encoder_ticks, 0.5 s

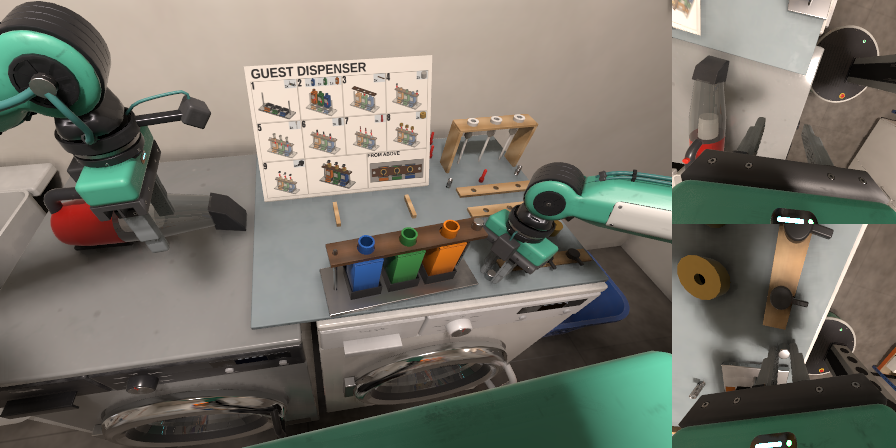R joints 76 84 -93 126 86 -75 -69, 397 -389 30, -6 12 -99, -93 -36 1, 17. L joints 103 45 -84 124 -74 97 -8, 443 158 251, 0 0 -100, -100 -3 0, 54. Torso joints 632. Base. Camera 130 -17 570, 64 -13 -76, -20 -98 0
2909,3000,988,3478,3023,1198,1261,17,3215,2556,1092,3458,1202,3155,1959,54,632,0,0,2048

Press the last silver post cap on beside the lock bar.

2950,3015,1039,3498,3080,1127,1264,8,3215,2556,1092,3458,1202,3155,1959,54,632,0,0,2048
